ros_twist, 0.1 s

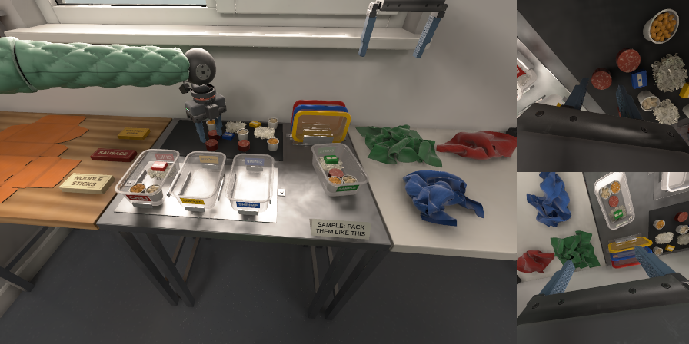R 710 -244 1138, 0 0 -100, 0 100 0, 110. L 737 210 876, 0 0 -100, 71 -71 0, 51. Head 5 42. Camera 145 6 1268, 73 6 -68, 8 -100 0

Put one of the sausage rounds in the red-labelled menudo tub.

right_twist: {linear: {x: 0.000, y: 0.000, z: 0.000}, angular: {x: 0.00, y: 0.00, z: 0.00}}
right_gripper: {position: 0.110}
left_twist: {linear: {x: -0.001, y: 0.006, z: -0.001}, angular: {x: 0.00, y: 0.00, z: 0.00}}
left_gripper: {position: 0.051}
head: {pan: 0.00, tilt: 0.00}
